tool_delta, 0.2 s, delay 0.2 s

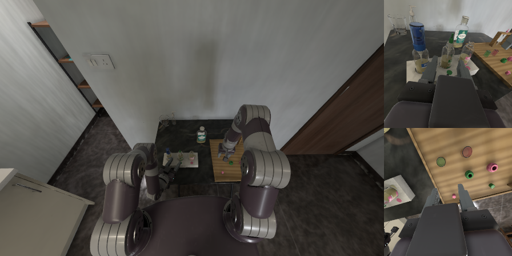R 211 772 429, 0 100 8, 99 1 -12, 48. L -109 784 390, 41 19 89, 91 0 -42, 50. Base. Head -6 49. Camera 888, 0 75 66, 100 0 0

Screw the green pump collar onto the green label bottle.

R500577536497493521500 L500500500500500500500 B500500500
